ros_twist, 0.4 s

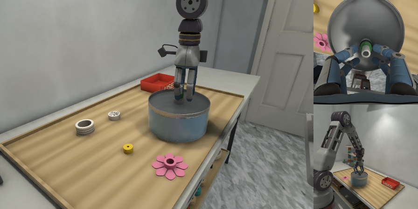R 741 136 135, 0 0 -100, 30 -95 0, 33, tips 18 -25 147, 18 24 147, -18 24 147, -18 -24 146. Base. Camera 509 640 362, 50 -75 -44, -83 -56 1

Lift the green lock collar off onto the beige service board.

twist: {linear: {x: 0.005, y: 0.030, z: -0.001}, angular: {x: -0.01, y: 0.01, z: -1.76}}
gripper: {position: 0.022}
thumb: {thumb_x: 0.000, thumb_y: 0.018, thumb_z: -0.001}
index: {index_x: 0.000, index_y: -0.019, index_z: 0.000}
middle: {middle_x: 0.000, middle_y: -0.019, middle_z: 0.000}
ring: {ring_x: 0.000, ring_y: 0.017, ring_z: 0.000}
cmd_vel: {linear: {x: 0.000, y: 0.000}, angular: {z: 0.000}}
